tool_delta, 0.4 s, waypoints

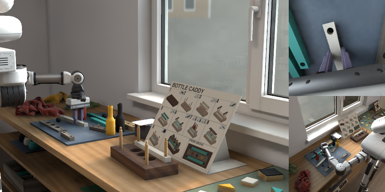R -333 515 2096, -1 100 0, -76 -1 -65, 22. Base. Camera 538, 0 18 98, 100 0 0

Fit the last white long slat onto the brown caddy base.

R523506449500500501478 B500500500
